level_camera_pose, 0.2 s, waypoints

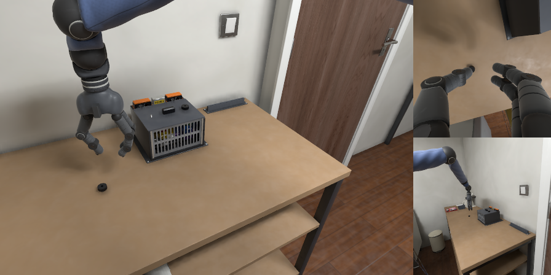R -246 463 615, 3 100 0, 99 -3 11, 41, tips 0 -33 176, 15 31 178, -15 31 178. Base. Camera 1388, 2 56 83, 100 -4 0
R438616404503600500599497511041t500500500i500500500m500500500 B500500500

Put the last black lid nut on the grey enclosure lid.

R433626397502600500596498527041
